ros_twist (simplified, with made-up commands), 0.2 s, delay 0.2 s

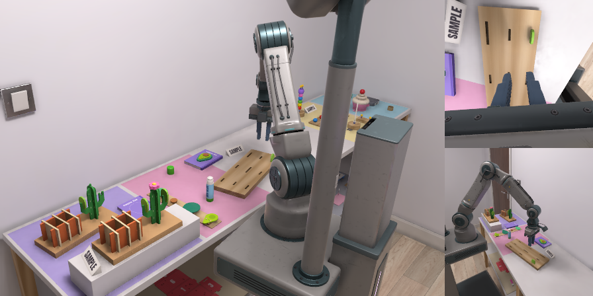R 374 -382 139, 0 0 -100, -96 -27 0, 22. Base. Camera -350 940 831, 51 -74 -45, -82 -58 2

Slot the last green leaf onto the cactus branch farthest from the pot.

twist: {linear: {x: -0.021, y: -0.060, z: -0.133}, angular: {x: 0.04, y: 0.01, z: -0.24}}
gripper: {position: 0.022}
cmd_vel: {linear: {x: 0.000, y: 0.000}, angular: {z: 0.00}}
